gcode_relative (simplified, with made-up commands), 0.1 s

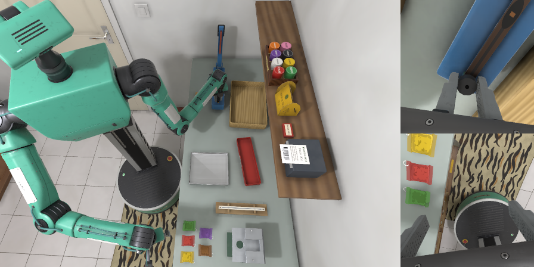R 570 74 195, 0 0 -100, 0 -100 0, 110. L -109 660 91, 1 0 -100, 6 100 0, 24. Base. Camera 678 285 1229, -45 13 -88, 35 94 -4

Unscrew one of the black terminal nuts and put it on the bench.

T2 G91 G1 X0.0 Y0.0 Z0.0 A-0.1 B0.0 C11.8 S0.0
